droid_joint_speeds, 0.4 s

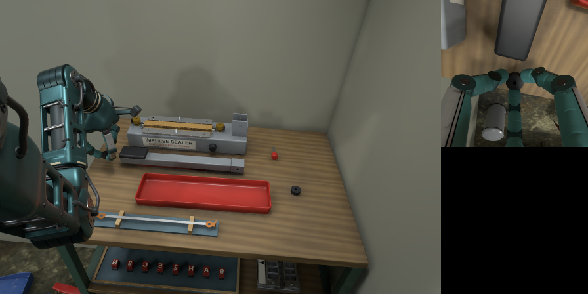R joints -14 21 103 -21 -89 -152, 525 72 49, 0 0 -100, -94 34 0, 20, tips 0 -18 153, 15 9 152, -16 9 152. Torso joints 653. Base. Camera -88 -205 574, 78 -3 -63, 0 -100 4

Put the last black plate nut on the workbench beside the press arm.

[-0.01, -0.09, -0.13, -0.01, 0.20, 0.09, 0.97, 0.000, 0.000, 0.000, 0.000, 0.000, 0.000, 0.000, 0.000, 0.000, 0.000, 0.000, 0.000, 0.000]
